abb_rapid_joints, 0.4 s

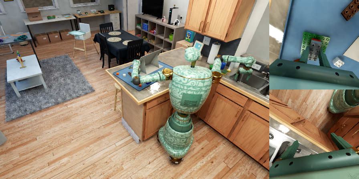R joints 110 13 68 114 25 129 2, 207 -568 181, 0 0 -100, 0 100 0, 110. L joints 123 114 -103 112 -140 126 15, 269 574 45, -1 0 -100, 87 -48 0, 31. Torso joints 284. Base. Camera -1340 400 1098, 79 10 -60, 12 -99 0
T_ROB_R: MoveAbsJ [110.5,13.3,67.9,113.8,25.3,129.5,2.1], vmax, fine, tool0;
T_ROB_R: g_MoveTo 110.0;
T_ROB_L: MoveAbsJ [122.6,114.4,-103.1,112.2,-140.3,126.3,14.7], vmax, fine, tool0;
T_ROB_L: g_MoveTo 30.7;
Set_torso [284.4];
Set_base [0.0,0.0,0.0];

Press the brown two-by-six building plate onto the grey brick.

T_ROB_R: MoveAbsJ [110.4,13.3,68.0,113.8,25.4,129.5,2.1], vmax, fine, tool0;
T_ROB_L: MoveAbsJ [122.4,114.2,-103.0,112.0,-140.2,126.5,14.5], vmax, fine, tool0;
T_ROB_L: g_MoveTo 49.6;
